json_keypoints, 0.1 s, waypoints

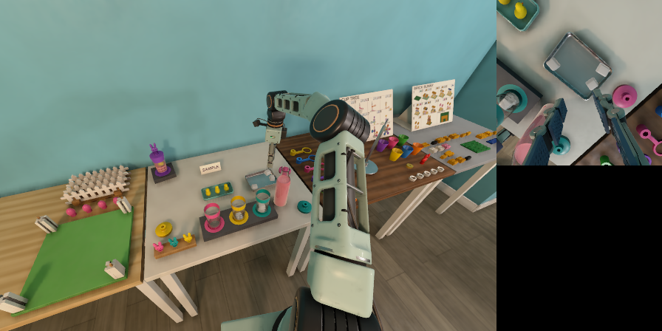R 672 -90 161, -1 1 -100, 93 -37 -1, 46. Base. Camera 3 122 739, 74 -12 -66, -16 -99 0
{"arm": {"points": [672.9, -91.1, 281.2, 641.5, -77.8, 161.5, 702.5, -102.0, 160.8]}, "base": [0.0, 0.0, 0.000]}

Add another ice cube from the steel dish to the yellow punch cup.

{"arm": {"points": [694.2, -110.3, 221.6, 662.3, -106.2, 101.4, 727.6, -113.5, 101.8]}, "base": [0.0, 0.2, 0.000]}
